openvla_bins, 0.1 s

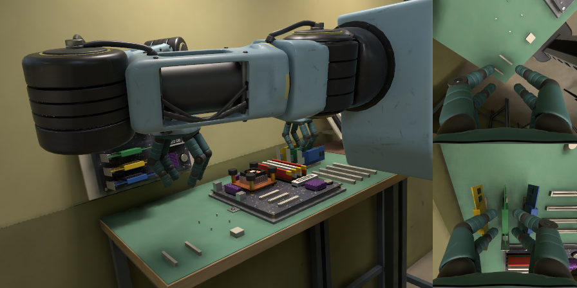R 274 7 1145, 11 97 22, 57 12 -81, 24, tips 19 -20 131, 19 20 131, -19 20 131, -19 -20 131. L -64 62 668, 11 97 22, 95 -4 -31, 33, tips 19 24 131, 19 -24 131, -19 -24 131, -19 24 131. Base. Camera 350, -11 -97 -22

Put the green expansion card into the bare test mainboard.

128 128 128 128 128 128 40 128 132 128 128 124 128 128 124 128 128 132 128 128 128 128 128 128 128 75 128 128 128 128 128 128 128 128 128 128 128 128 128 128 128
